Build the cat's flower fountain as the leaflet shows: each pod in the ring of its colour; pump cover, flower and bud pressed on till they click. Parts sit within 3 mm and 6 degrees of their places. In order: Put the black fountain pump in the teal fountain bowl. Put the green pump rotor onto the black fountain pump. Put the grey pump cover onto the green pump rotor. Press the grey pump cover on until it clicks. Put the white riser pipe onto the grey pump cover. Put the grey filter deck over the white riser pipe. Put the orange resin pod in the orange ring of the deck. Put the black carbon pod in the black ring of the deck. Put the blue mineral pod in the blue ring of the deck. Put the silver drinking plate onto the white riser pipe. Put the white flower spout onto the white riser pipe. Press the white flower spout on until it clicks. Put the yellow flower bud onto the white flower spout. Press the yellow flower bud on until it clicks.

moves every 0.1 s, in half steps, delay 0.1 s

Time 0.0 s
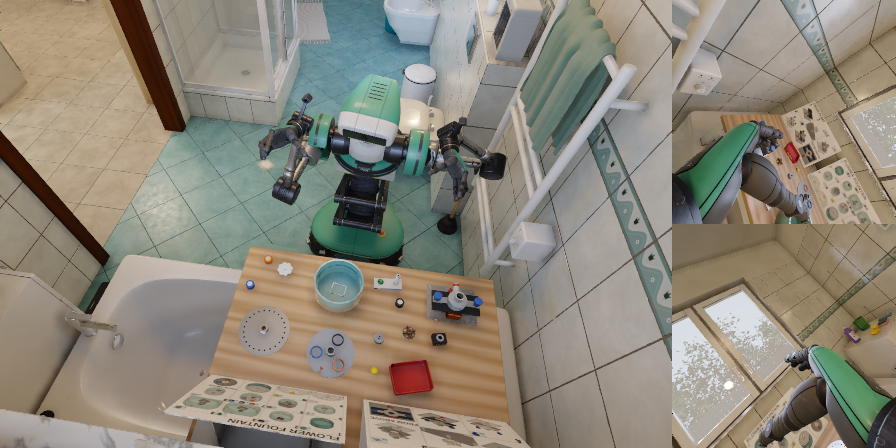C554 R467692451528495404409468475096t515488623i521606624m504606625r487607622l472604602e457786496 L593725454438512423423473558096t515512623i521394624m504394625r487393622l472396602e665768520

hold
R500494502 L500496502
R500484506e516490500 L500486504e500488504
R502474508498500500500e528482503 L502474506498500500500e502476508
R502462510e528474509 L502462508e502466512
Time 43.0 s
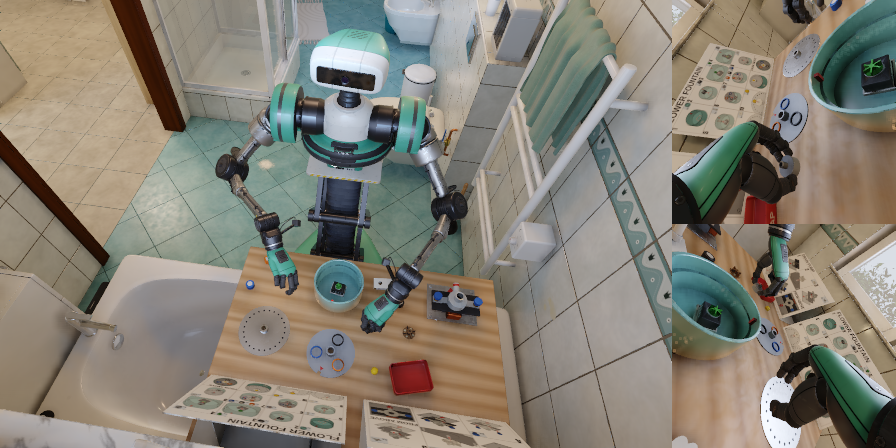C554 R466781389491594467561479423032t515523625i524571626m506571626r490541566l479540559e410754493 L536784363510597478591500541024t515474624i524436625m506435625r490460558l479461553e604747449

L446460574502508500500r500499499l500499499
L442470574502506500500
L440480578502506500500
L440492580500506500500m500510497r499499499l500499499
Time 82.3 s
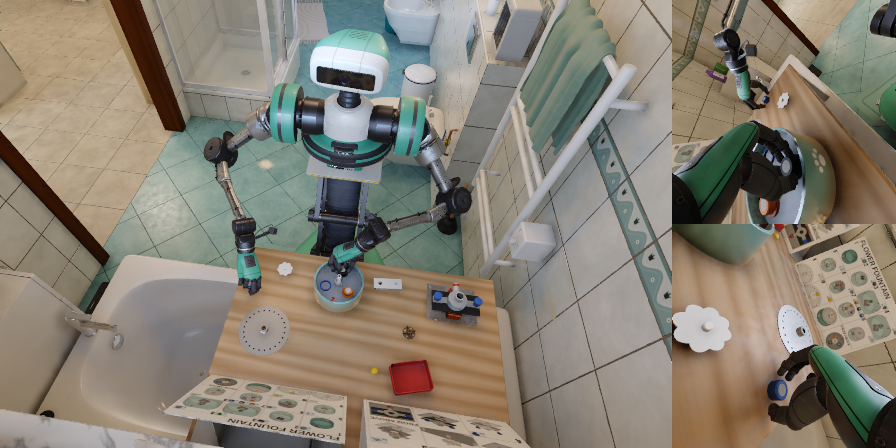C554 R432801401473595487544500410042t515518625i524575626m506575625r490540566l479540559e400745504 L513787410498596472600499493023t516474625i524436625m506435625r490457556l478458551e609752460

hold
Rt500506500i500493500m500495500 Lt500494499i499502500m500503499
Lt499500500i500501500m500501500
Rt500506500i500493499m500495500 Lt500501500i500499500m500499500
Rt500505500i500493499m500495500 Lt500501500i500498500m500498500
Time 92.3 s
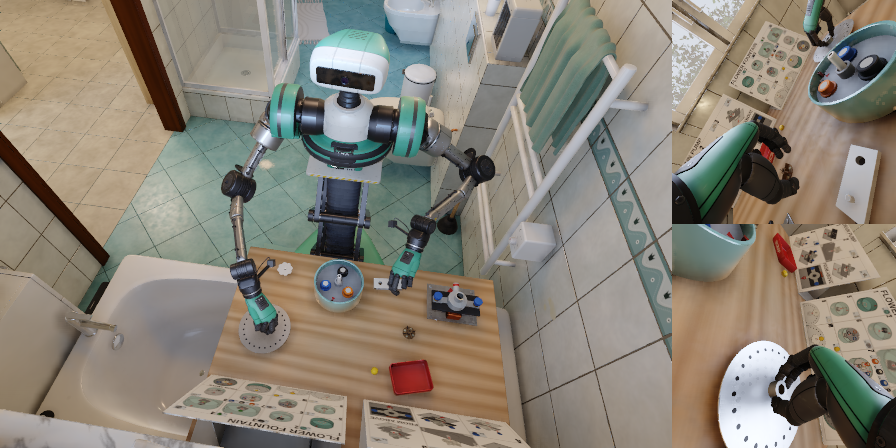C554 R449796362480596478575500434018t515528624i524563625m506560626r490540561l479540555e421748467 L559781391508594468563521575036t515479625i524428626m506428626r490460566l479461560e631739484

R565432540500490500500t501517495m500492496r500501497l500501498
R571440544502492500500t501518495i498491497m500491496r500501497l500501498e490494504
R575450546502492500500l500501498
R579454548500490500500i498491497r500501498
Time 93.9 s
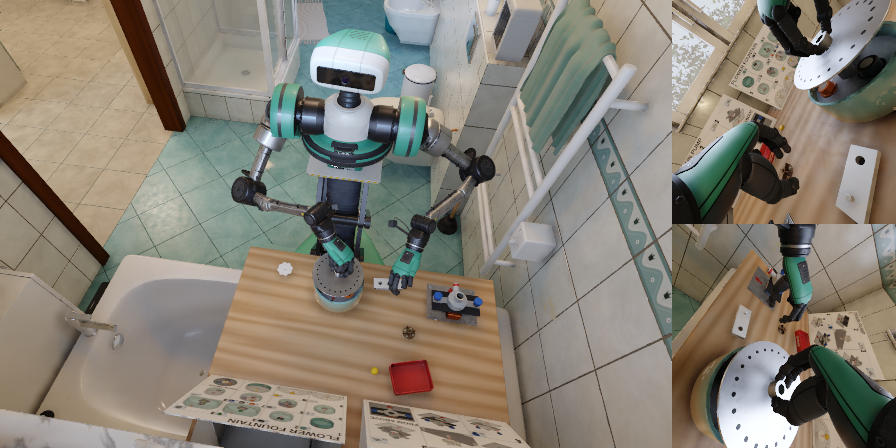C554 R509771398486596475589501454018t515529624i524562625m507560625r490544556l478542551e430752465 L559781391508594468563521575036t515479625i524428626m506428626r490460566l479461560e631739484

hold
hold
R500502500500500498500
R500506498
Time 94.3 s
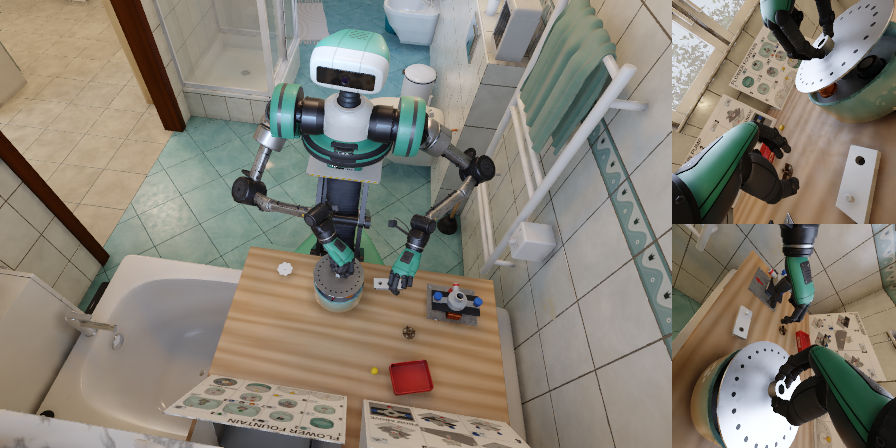C554 R509772398488596474589499455018t515529624i524562625m507560625r490544556l478542551e430753466 L559781391508594468563521575036t515479625i524428626m506428626r490460566l479461560e631739484

R500504498500500498500
hold
hold
R502502500
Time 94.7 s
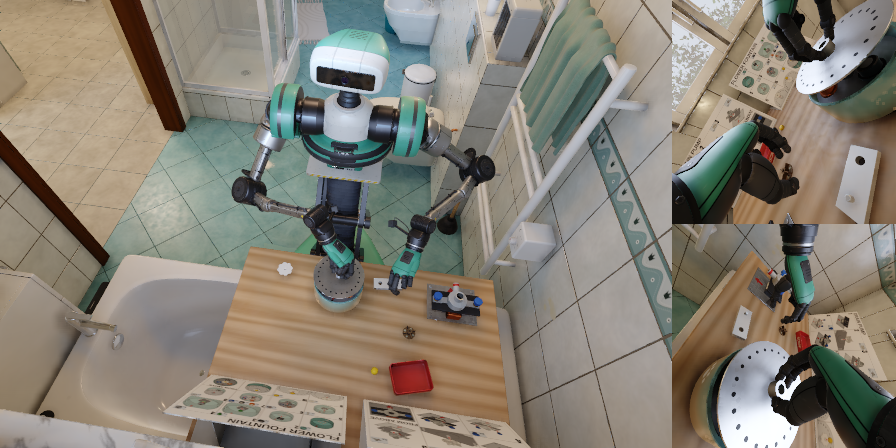C554 R509773397488596474589499455018t515529624i524562625m507560625r490544556l478542551e430753466 L559781391508594468563521575036t515479625i524428626m506428626r490460566l479461560e631739484

R502506500
R500508502
R500508502
hold
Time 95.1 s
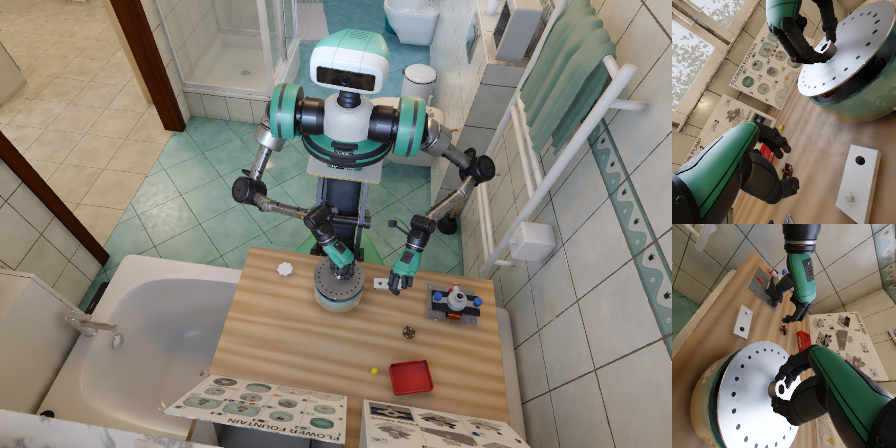C554 R510774397489596474589499455018t515529624i524562625m507560625r490544556l478542551e430754467 L559781391508594468563521575036t515479625i524428626m506428626r490460566l479461560e631739484

hold
hold
R500512500
R500526500
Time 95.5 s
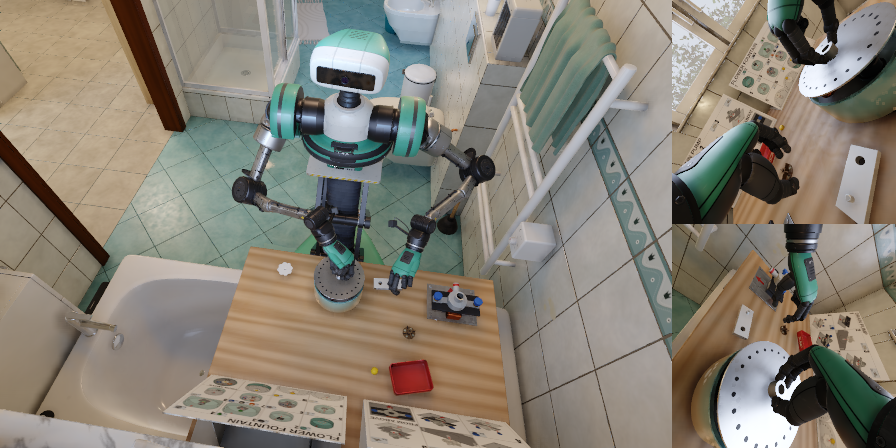C554 R510775397489596474589499455018t515529624i524562625m507560625r490544556l478542551e430754467 L559781391508594468563521575036t515479625i524428626m506428626r490460566l479461560e631739484

R500532500
R500528500
R500516500
hold
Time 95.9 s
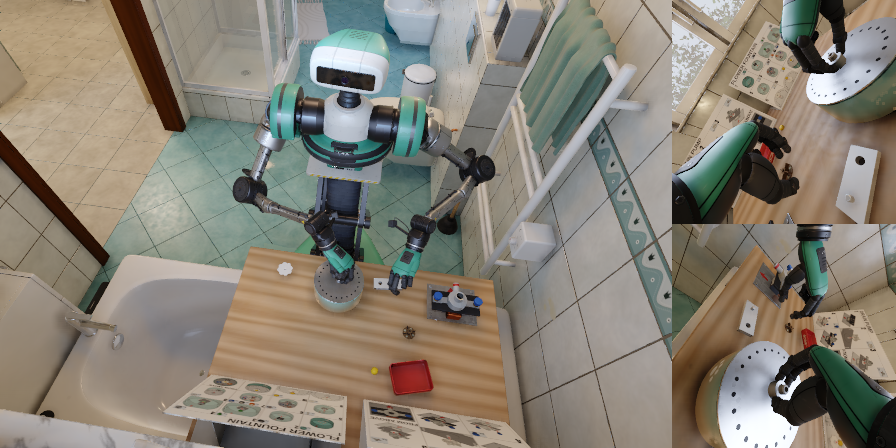C554 R510781397488596474589499455018t515529624i524562625m507560625r490544556l478542551e430756469 L559781391508594468563521575036t515479625i524428626m506428626r490460566l479461560e631739484

hold
Rt500514496i499493498m499494497
Rt500505499i500498499m500498499
Rt500499500i500501500m500501500
Rt500499500i500501500
Rt500498500i500502500m500502500
Rt500498500i500502500m500502500
Rt500495500i500505500m500507500r500499501l500499501
Rt500493500i500508500m500511500r500499502
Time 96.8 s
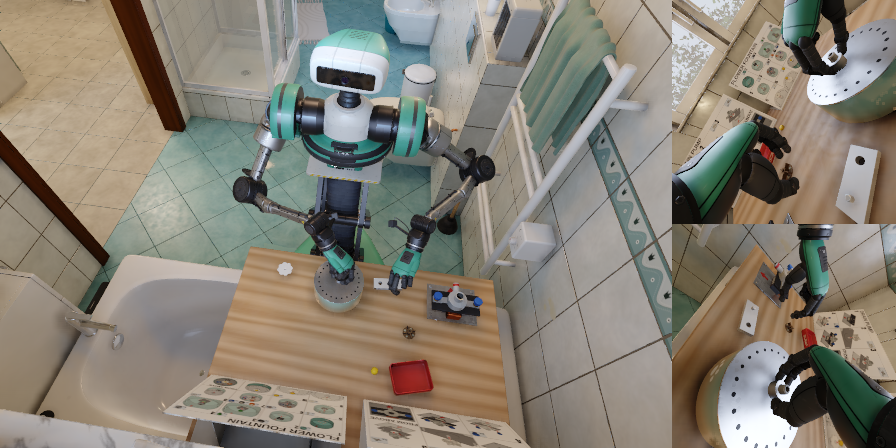C554 R510781397488596474589499455023t515526624i524565625m507563626r490544556l478542551e430756469 L559781391508594468563521575036t515479625i524428626m506428626r490460566l479461560e631739484

Rt500496500r500498506l501498505
Rr500499504l501499504
Rr500498506l501498504
Rr500499505l501499503
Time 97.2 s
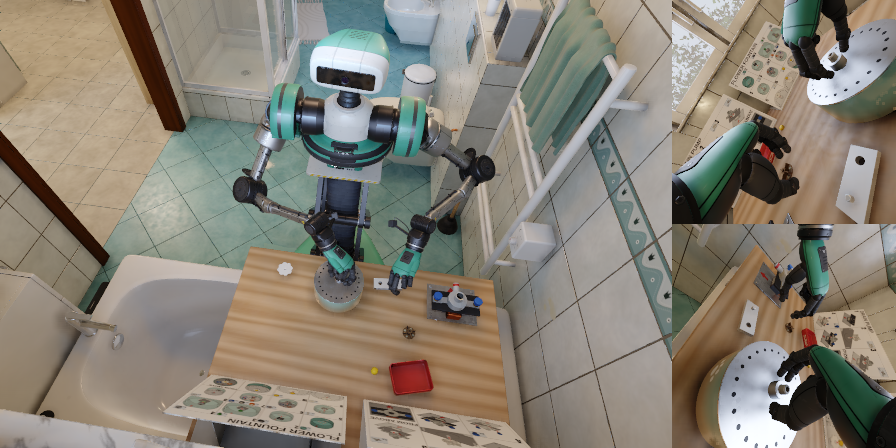C554 R510781397488596474589499455038t515520624i524573625m507574626r490541560l479539555e430756469 L559781391508594468563521575036t515479625i524428626m506428626r490460566l479461560e631739484

R500496502
R502478506
R500458514500502500500r500500501l500500501
R481448529500506500500
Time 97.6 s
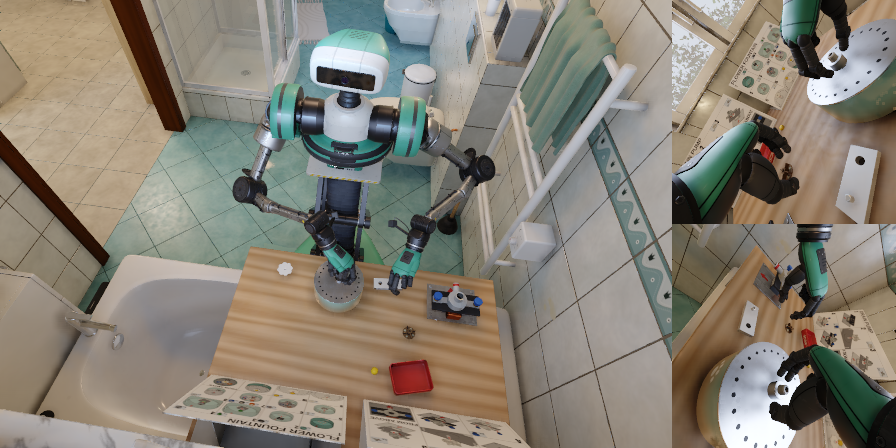C554 R510780398488596474589499455038t515520624i524573625m507574626r490540565l479538558e430755469 L559781391508594468563521575036t515479625i524428626m506428626r490460566l479461560e631739484

R453450541500510500500
R431476548500512502500l500501501
R417504546500512502500
R411526541500514502500
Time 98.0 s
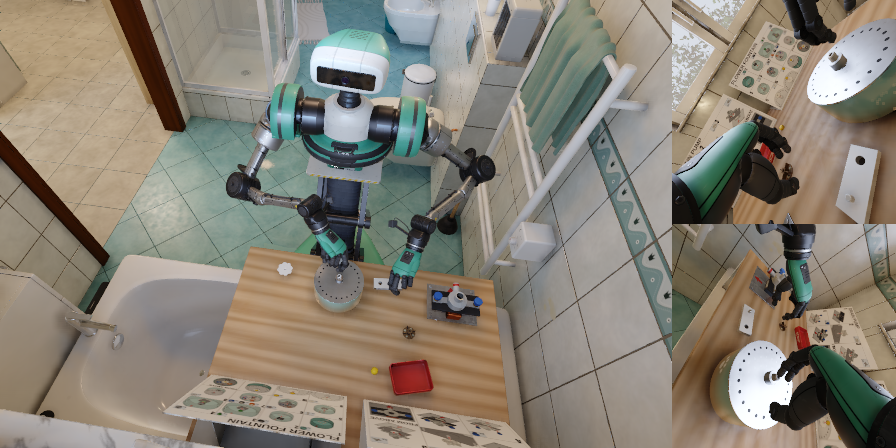C554 R501770406487596475586499449038t515521624i524573625m507574626r490540566l479539559e422754473 L559781391508594468563521575036t515479625i524428626m506428626r490460566l479461560e631739484

R411536537500514502500
R413542535500512502500
R417548532500512502500
R421554528500512502500
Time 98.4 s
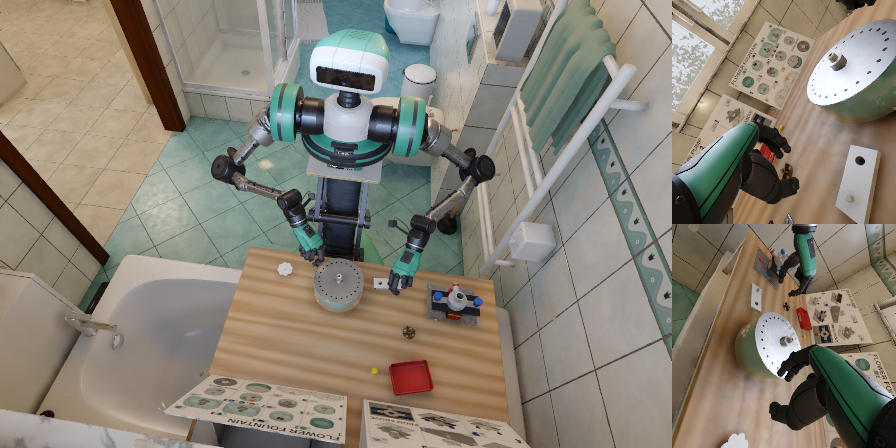C554 R482777414483595475581499441038t515521624i524573625m507574626r490540566l479539560e406750491 L559781391508594468563521575036t515479625i524428626m506428626r490460566l479461560e631739484

R425558522500512502500
R438556514500510502500
R458550507500508502500
R478530503
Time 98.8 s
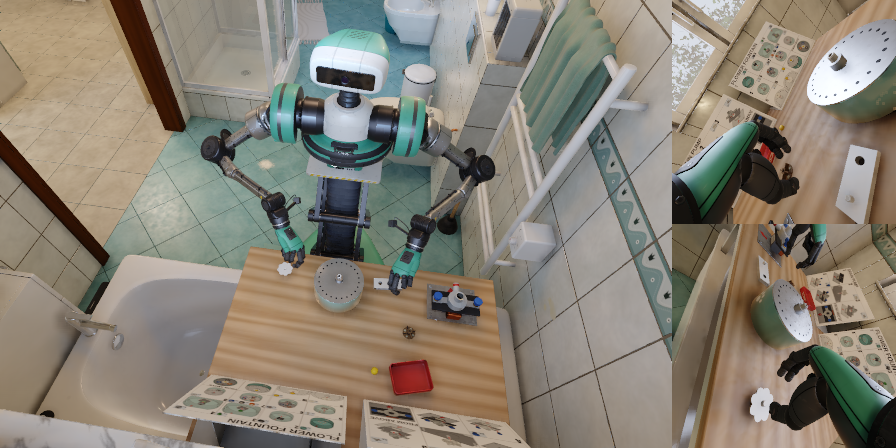C554 R464791419480595477575500434038t515521624i524573625m507574626r490540566l479539560e397741506 L559781392508594468563521575036t515479625i524428626m506428626r490460566l479461560e631739484

hold
hold
hold
Rt500494500i500506500m500505499
Rt500489500i500511500m500511499
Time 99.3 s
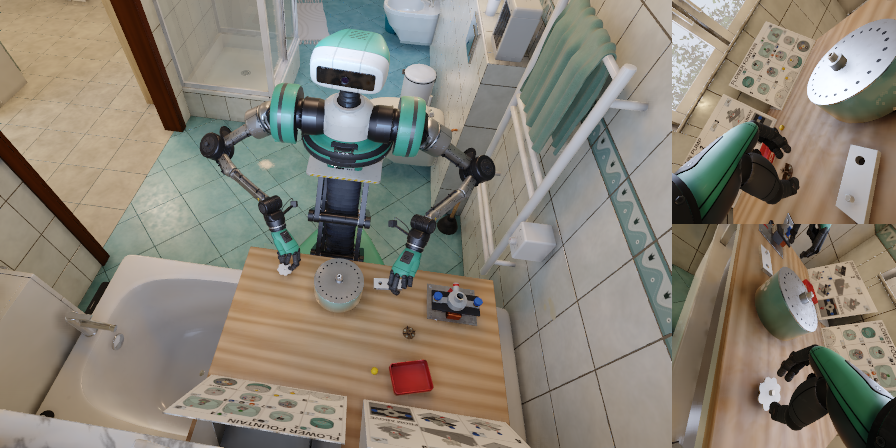C554 R463793419479595477575500433038t515521624i524573625m507574626r490540566l479539560e397741506 L559781391508594468563521575036t515479625i524428626m506428626r490460566l479461560e631739484

Rt500489500i500511500
Rm500506500
hold
hold
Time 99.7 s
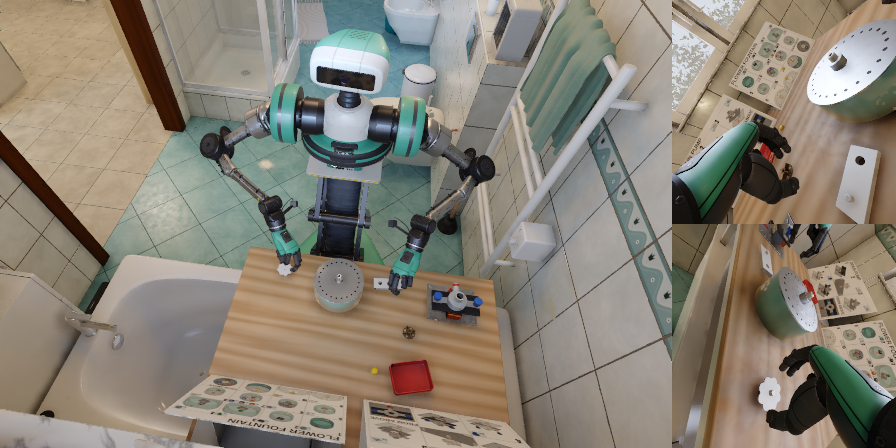C554 R463793419479595477575500433061t515509624i524585625m507585625r490540566l479539560e397741506 L559781391508594468563521575036t515479625i524428626m506428626r490460566l479461560e631739484

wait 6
R498502498504500498500
R496504494510500492500
R494506490516500486500
R490510488521500479500
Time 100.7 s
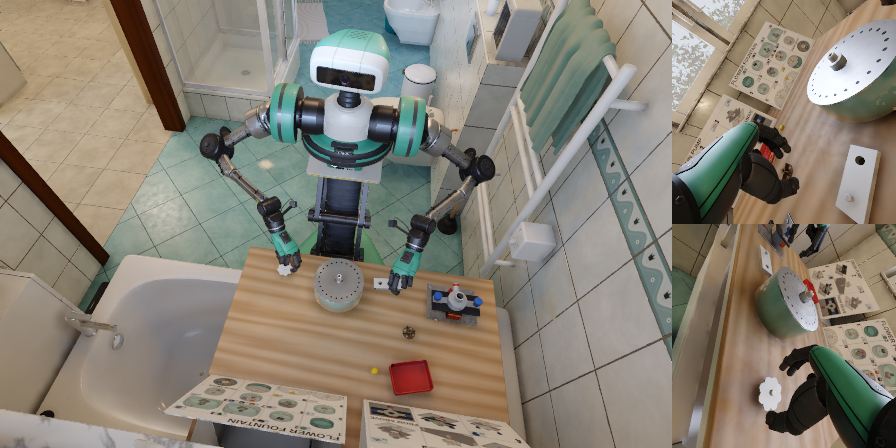C554 R463794419482596480575500433062t515509624i524585625m507585625r490540566l479539560e397740506 L559781392508594468563521575036t515479625i524428626m506428626r490460566l479461560e631739484

R490512488525500477500
R490512490521500479500
R494518492516500486500
R496530496
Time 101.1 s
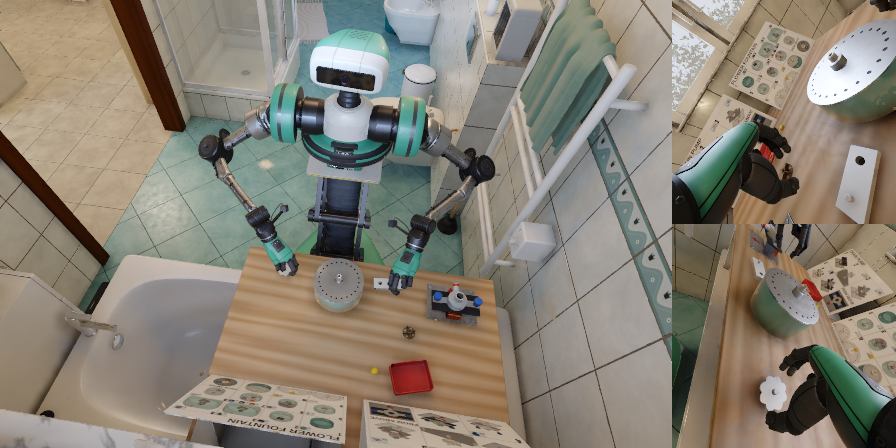C554 R461797417497600497575500433062t515509624i524585625m507585625r490540566l479539560e397740502 L559781391508594468563521575036t515479625i524428626m506428626r490460566l479461560e631739484

R500528500
R500514500
R500502500
hold
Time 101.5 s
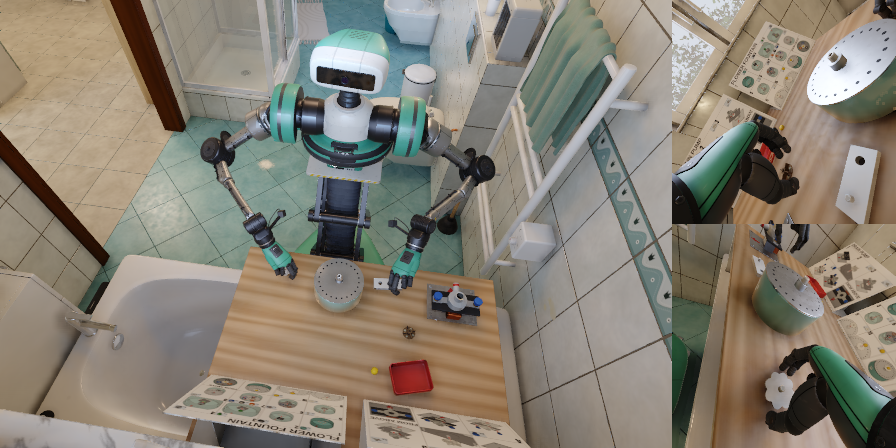C554 R461802416499600500575501433062t515509624i524585625m507585625r490540566l479539560e398742501 L559781391508594468563521575036t515479625i524428626m506428626r490460566l479461560e631739484

hold
Rt500506500i500495500m500495500
hold
Rt500506500i500495500m500495500
Rt500504500i500495500m500495500
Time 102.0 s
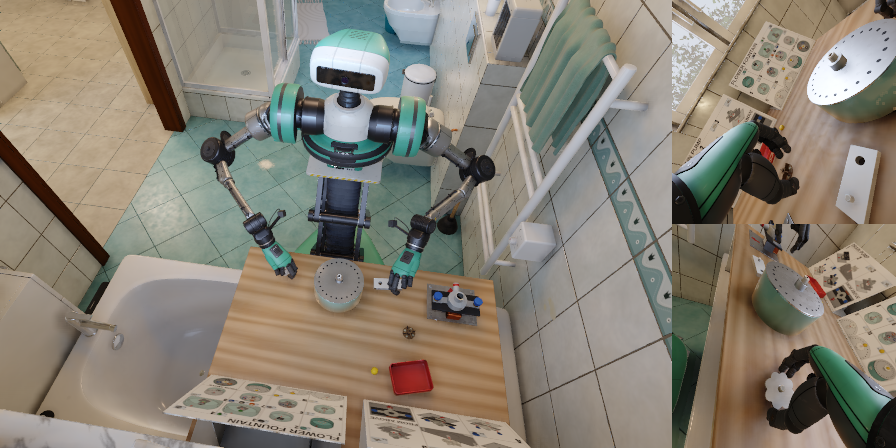C554 R461802416499600500575500433052t515513624i524581625m507581625r490540566l479539560e398742501 L559781391508594468563521575036t515479625i524428626m506428626r490460566l479461560e631739484

Rt500504500i500495500m500495500
Rt500499500i500495500m500501500
Rt500503500i499499500m500499500
Rt501507500i499499500m500498500r500500498l500500498
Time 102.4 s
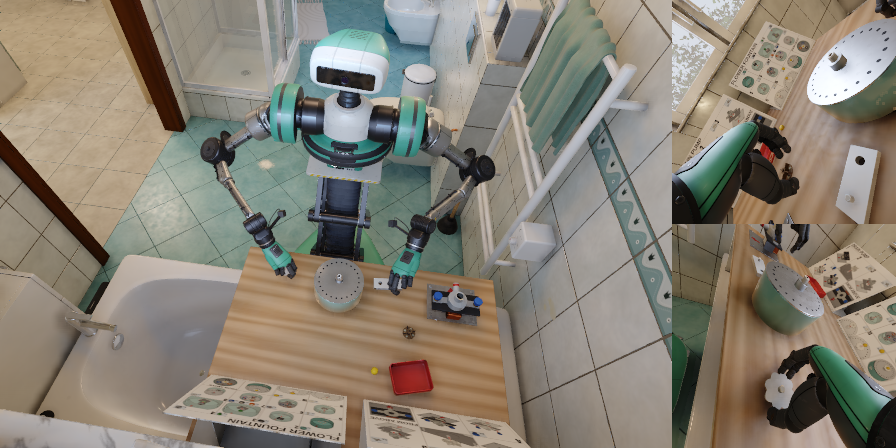C554 R461802416499600500575500433050t515513624i524577626m507579625r490540566l479539560e398742501 L559781391508594468563521575036t515479625i524428626m506428626r490460566l479461560e631739484

R502484500r500500497
R508458498500498500500i500497499m500497499l501500497
R522434489500494500500t500506499m500496499r500500497
R543420481500490500500r500500497l501500498
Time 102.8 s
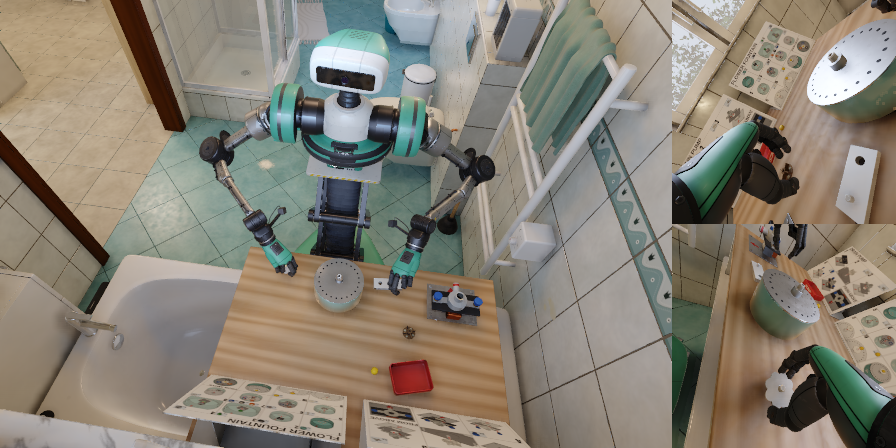C554 R462795416499600500575500434048t515515625i524578625m507578625r491540563l479539557e398741501 L559781391508594468563521575036t515479625i524428626m506428626r490460566l479461560e631739484

R563420474500490500500l500500498
R575426470500488500500
R583436468500486500500r499501498l500501499
R587444465500488500500
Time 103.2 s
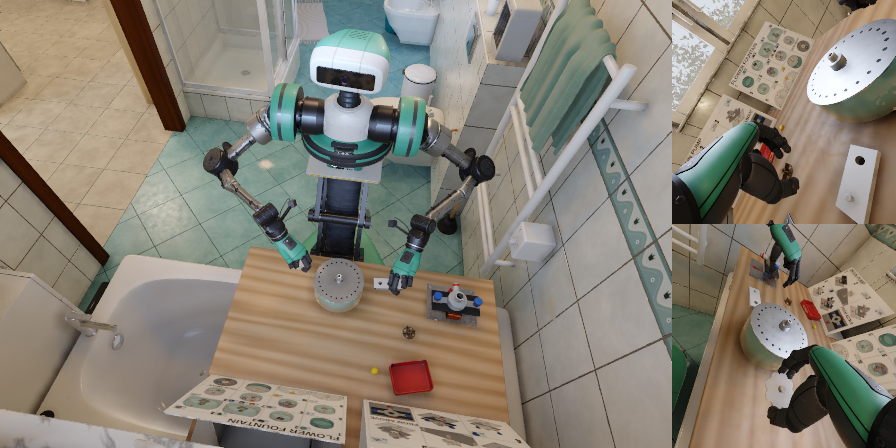C554 R476779410499600500581500441048t515515624i524578625m507578625r491540560l479539555e403744489 L559781391508594468563520575036t515479625i524428626m506428626r490460566l479461560e631739484

R591452463500488500500
R595460461500486500500
R593470463500486500500
R585482467500488500500
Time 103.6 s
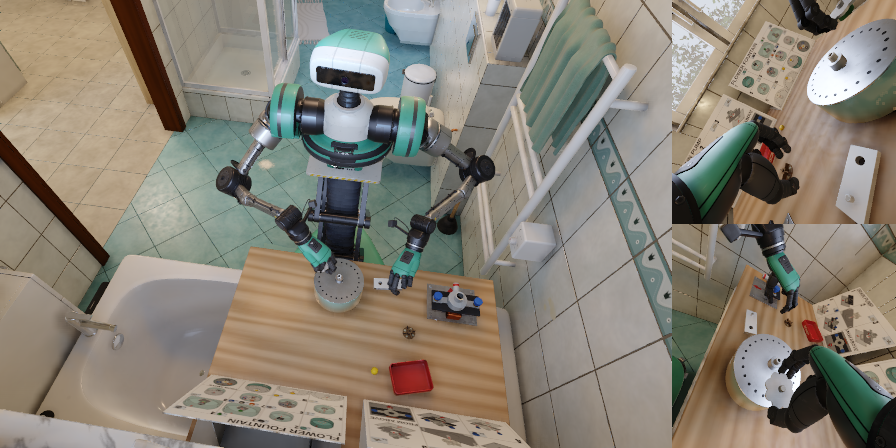C554 R497769402499600500586501449048t515515624i524578625m507578625r490541559l479540554e417747470 L559781391508594468563520575036t515479625i524428626m506428626r490460566l479461560e631739484

R565500474498492498500
R542520483498494498500
R518524491
R504514498
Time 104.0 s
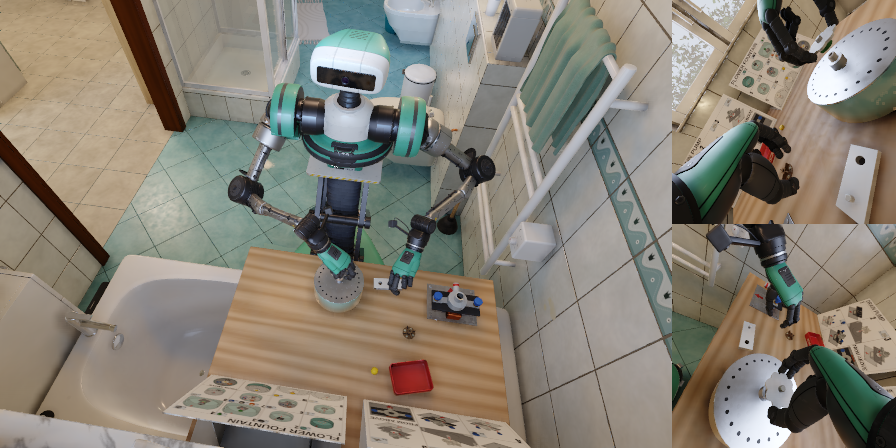C554 R509771397499600500589501455048t515515624i524578625m507578625r490541559l479540554e428747460 L559781391508594468563521575036t515479625i524428626m506428626r490460566l479461560e631739484

hold
hold
hold
R500504502
R500508502
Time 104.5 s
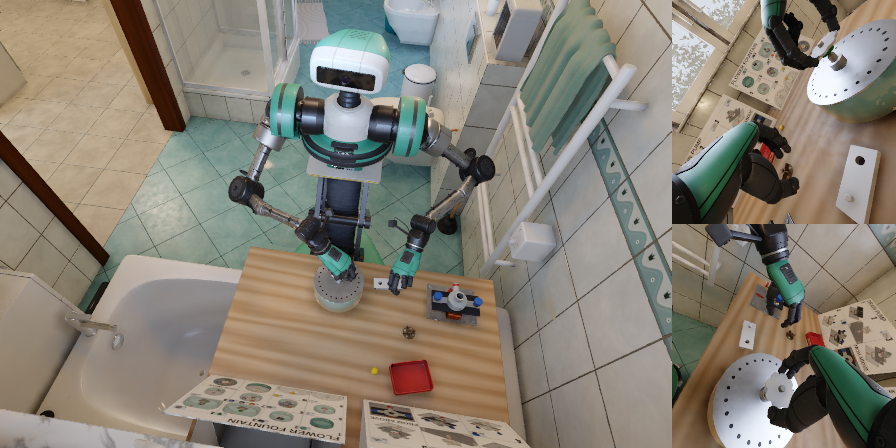C554 R509772397500600500589500455048t515515624i524578625m507578625r490541559l479540554e429748461 L559781391508594468563521575036t515479625i524428626m506428626r490460566l479461560e631739484

R500510502
R500508500
R500506500
hold
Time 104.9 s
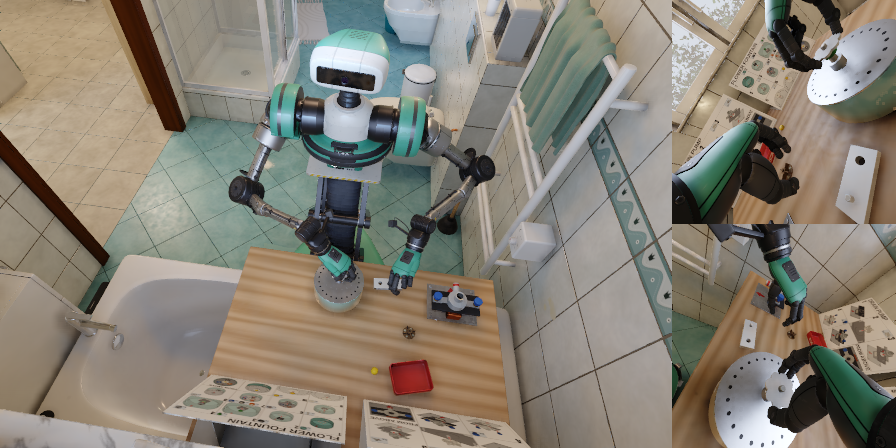C554 R509774397500600500589500455048t515515624i524578625m507578625r490541559l479540554e429748461 L559781391508594468563521575036t515479625i524428626m506428626r490460566l479461560e631739484

hold
hold
R500504500
R500508498502500500500
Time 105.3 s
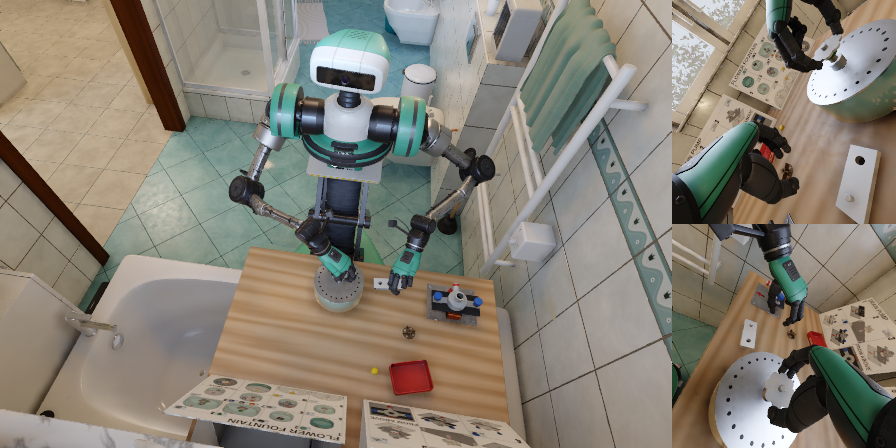C554 R509774397500600500589500455048t515515624i524578625m507578625r490541559l479540554e429749462 L559781391508594468563521575036t515479625i524428626m506428626r490460566l479461560e631739484

hold
hold
hold
hold
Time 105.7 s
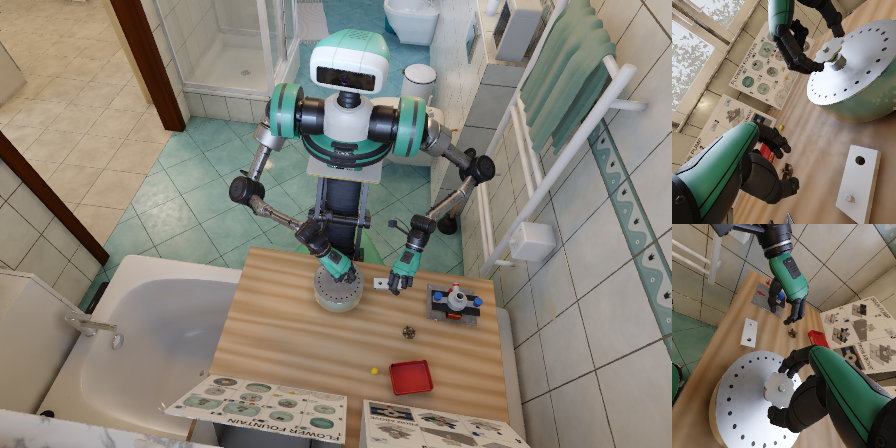C554 R509775397500600501589500455048t515515624i524578625m507578625r490541559l479540554e429749462 L559781391508594468563521575036t515479625i524428626m506428626r490460566l479461560e631739484

hold
hold
R500498502
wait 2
R500500500
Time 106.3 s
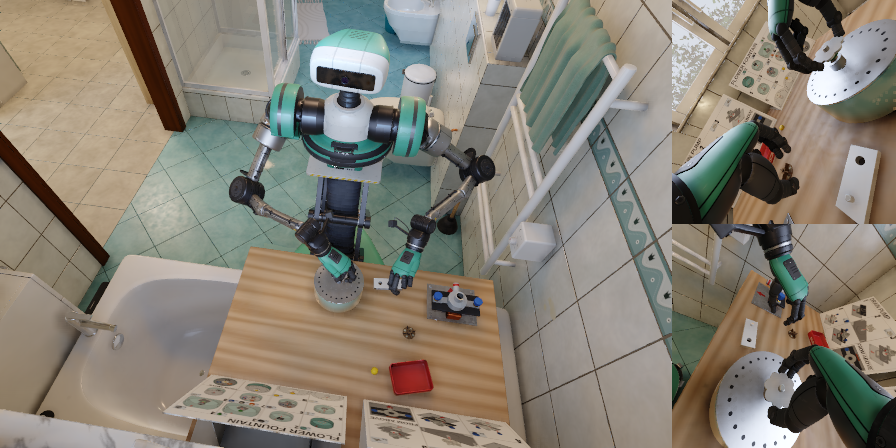C554 R509775397500600501589500455048t515515624i524578625m507578625r490541559l479540554e429749462 L559781391508594468563521575036t515479625i524428626m506428626r490460566l479461560e631739484

Rt500505500m500498500l500500499
Rt500502500i500499500m500499500l500500499
Rt500499500i500501500m500501500l500500501
Rt500499500i500502500l500500501
Rt500498500i500502500m500502500
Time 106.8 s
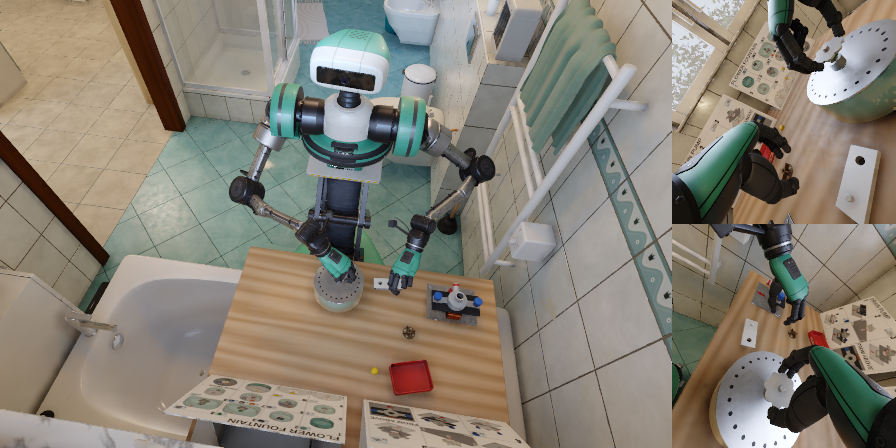C554 R509775397500600501589500455049t515514624i524578625m507578625r490541559l478540554e429749462 L559781391508594468563521575036t515479625i524428626m506428626r490460566l479461560e631739484

Rt500498500i500503500m500503500
Rt500496500i500504500m500505500r500500501l501500501
Ri500504500r500500503
Rr500500504l500500502
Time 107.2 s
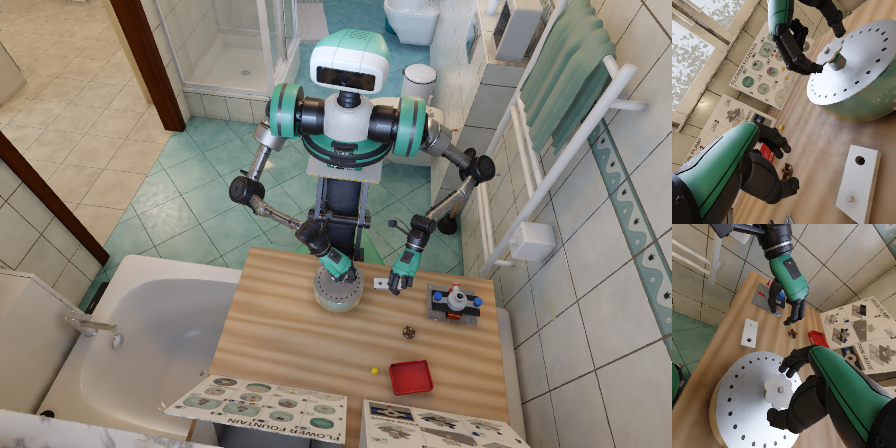C554 R509775397500600501589500455057t515511624i524582625m507583625r490541560l478540555e429749462 L559781391508594468563521575036t515479625i524428626m506428626r490460566l479461560e631739484

hold
R500496500r500500502l500500502
R500484500r500500502
R500472500498500500500r500500502l500500502
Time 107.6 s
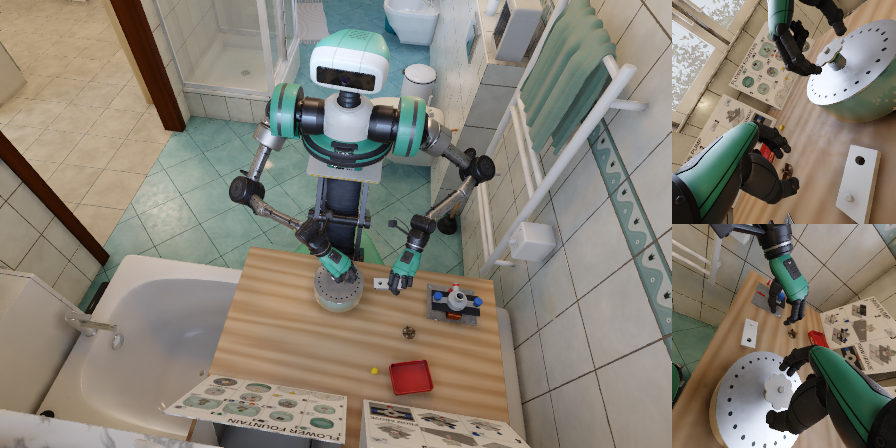C554 R509775397500600501589500455060t515509624i524584625m507584625r490541563l478540557e429749461 L559781391508594468563521575036t515479625i524428626m506428626r490460566l479461560e631739484

R500478500r500500502
hold
Rr500499501l501499501
hold
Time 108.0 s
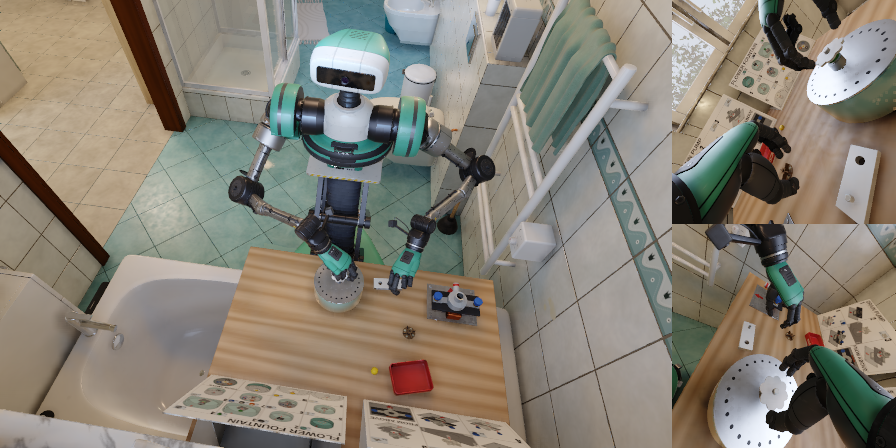C554 R509771397500600500589500455060t515509624i524584625m507584625r490540566l478540559e429748460 L559781391508594468563521575036t515479625i524428626m506428626r490460566l479461560e631739484

Rt500503500i499496500m500497500
Rt500509500i499491500m500491500
Rt500512500i500487500m500488500
Rt500511500i500488500m500488500
Rt500510500i500494500m500495500
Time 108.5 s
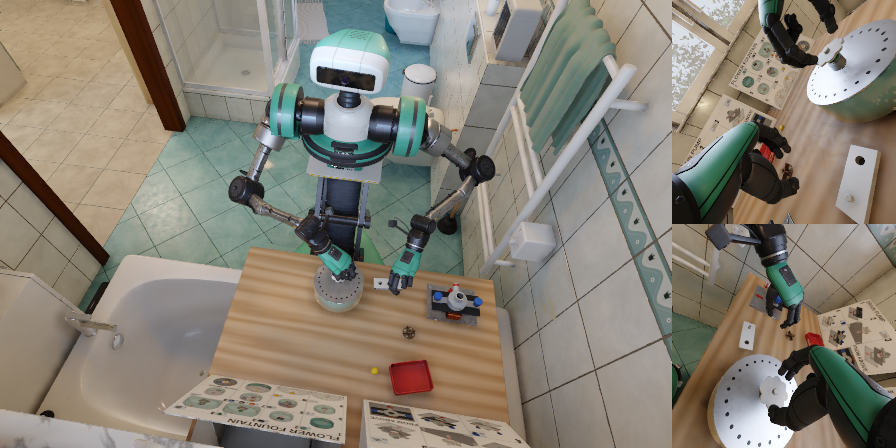C554 R510771397500600500589500455040t515519624i524573625m507574625r490540566l479539559e429748460 L559781391508594468563521575036t515479625i524428626m506428626r490460566l479461560e631739484

Rt500503500i500496500m500495500
Rt500503500i500497500m500496500
Ri500499500m500498499
Rt501507499i500498500m500497499r500501498l500500498
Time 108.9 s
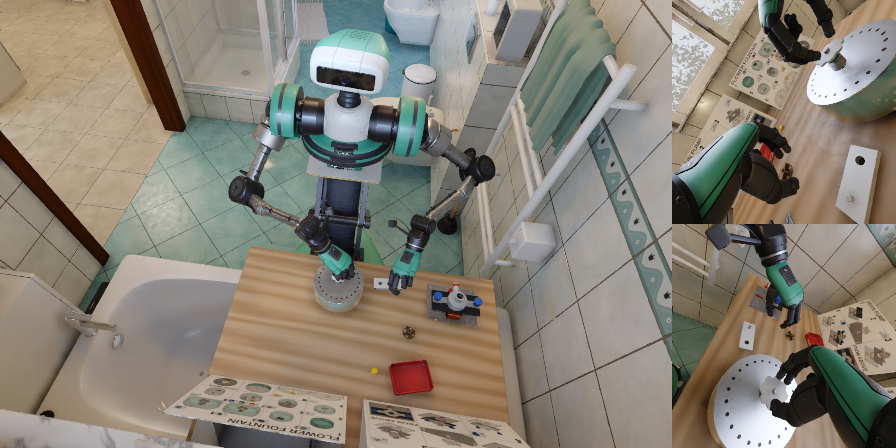C554 R510771397500600500589500455027t515525625i524567625m507567625r490540566l479539559e429748460 L559781391508594468563521575036t515479625i524428626m506428626r490460566l479461560e631739484

Rt500501500i500501500m500499500r500501500l501500500
Rt500504499i500498500m500497500r500500499
R498508500t500499500i500499500m500501500r500500501l500500501
R498516500i500499500m500501500
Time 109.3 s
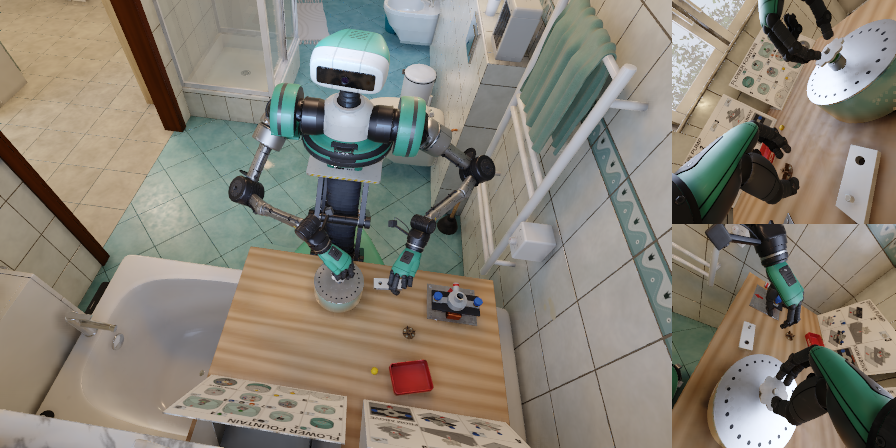C554 R510771397500600500589500455022t515529624i524566625m507565625r490540565l479539559e429748460 L559781391508594468563521575036t515479625i524428626m506428626r490460566l479461560e631739484

R498520500
R500518500
R500522500
R500528500i500501501
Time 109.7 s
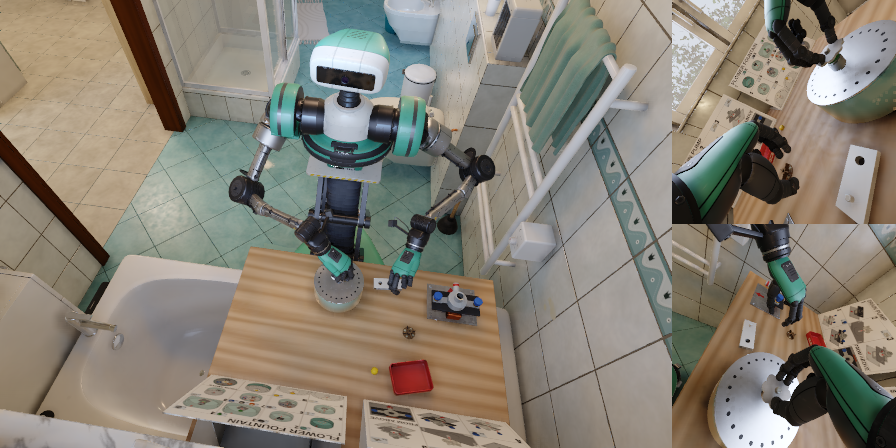C554 R509774397500600499589499455023t515527624i524565625m507566625r490541566l478539559e429748461 L559780392508594468563521575036t515479625i524428626m506428626r490460566l479461560e631739484

R498528500
Rt500505499i500499500m500499500r500500499l501500499
Rt501507499m500498500r500500497l501500497
hold
R496524500
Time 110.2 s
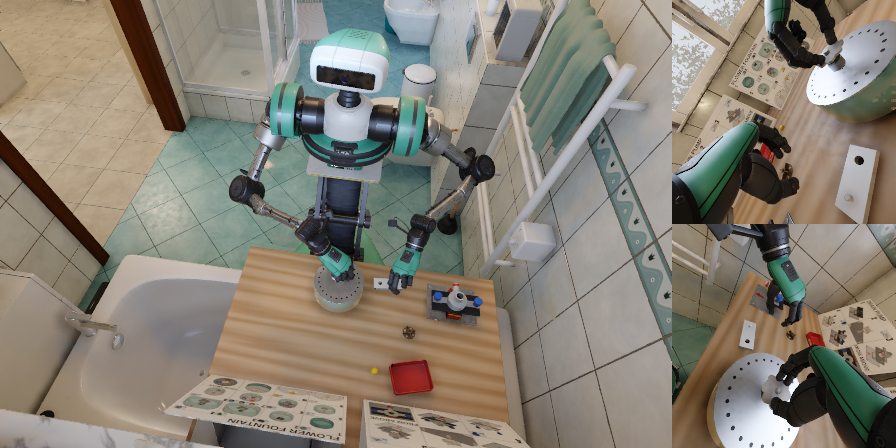C554 R510774397501600499589499455023t515527624i524565625m507565625r490540564l479539557e429749461 L559780392508594468563521575036t515479625i524428626m506428626r490460566l479461560e631739484

R496506500t500504499i500501500m500501500
R498486500t500499500i500503500m500504500r500500502l500500502
R500474498t500493501i500505501m500507501
R500472500t500492501r500500502
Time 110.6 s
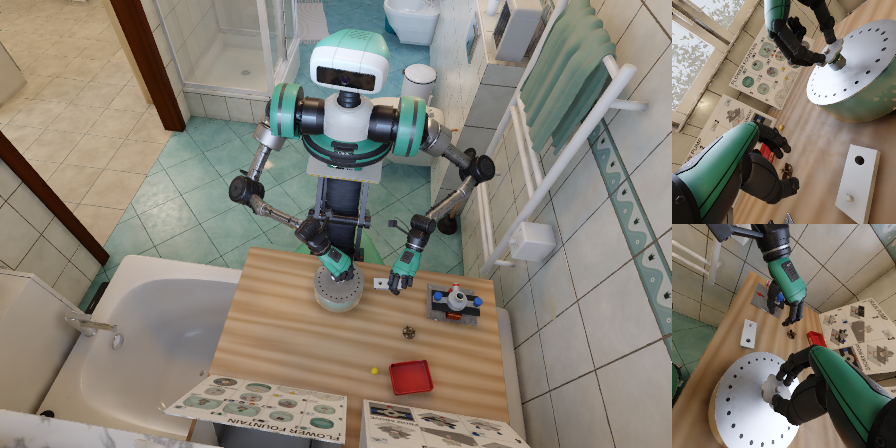C554 R509773397500600500589500455021t515530623i524566625m507566625r490540564l479539557e429748461 L559781391508594468563521575036t515479625i524428626m506428626r490460566l479461560e631739484

Ri500503500r500500501l500500502
R500494502r500500501
Rl500500501
hold
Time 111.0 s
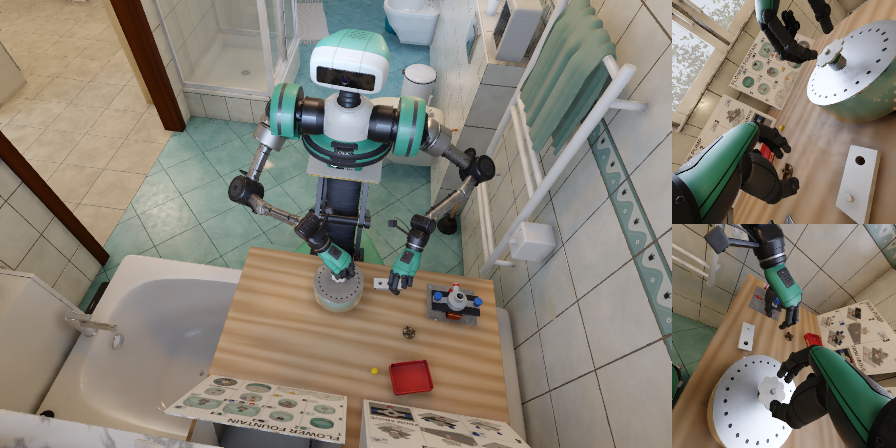C554 R509769397500600500589500454033t515523624i524571625m507571625r490540566l479539560e429747460 L559780392508594468563521575036t515479625i524428626m506428626r490460566l479461560e631739484

hold
hold
R488476494494506500500t500494500i500506500m500506500 L488474492500502500500t500498500i500502500m500501500
R474450485488512498500t500489500i500511500m500512500 L475448479500504500500
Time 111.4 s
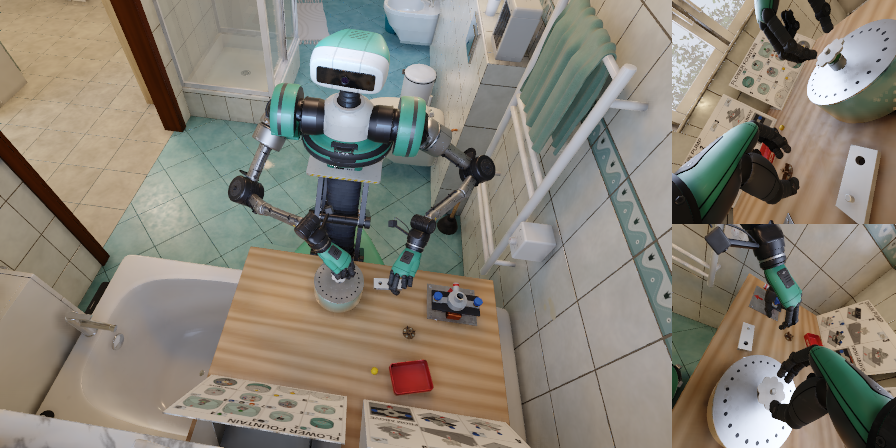C554 R509769397500600499589500454034t515522624i524571625m507571626r490540566l478539560e429747460 L559780391508594468563520575036t515479625i524428626m506428626r490460566l479461560e631739484

R453440471484518498500t500488500i500512500m500512500 L463440457500506500500
R437442462482522501500 L452442437500508500500
R429446454480524501500 L446448424500510500500
R425454450478524501500 L446462420500512502500
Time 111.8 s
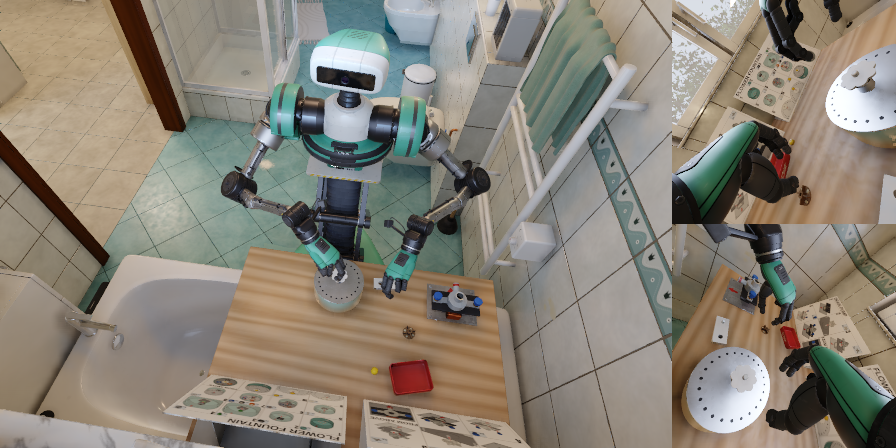C554 R498756390499599487581493442059t515510624i524584625m507584626r490540566l478539560e423744461 L550767380506594467567520572033t515477625i524430626m506429626r490460566l479461560e626743472

R422464448478524501500 L456486429498510502500
R424476448478524501500 L470504447498506500500
R439496454482520501500 L487508470
R457514463486516500500
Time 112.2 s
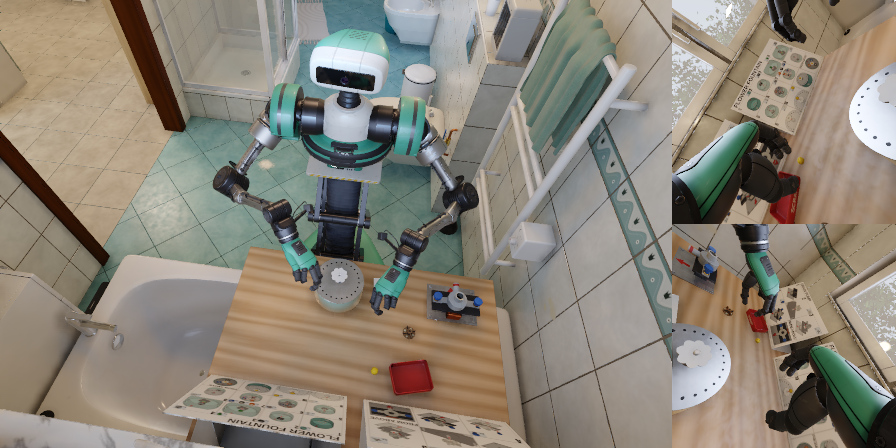C554 R481749378495596471570482431060t515509624i524584625m507584626r490540566l478539560e417741464 L542765366505594467571520567033t515477625i524430626m506429626r490460566l479461560e614746458

R479512481 L502502500
R494504494496502502500
hold
hold
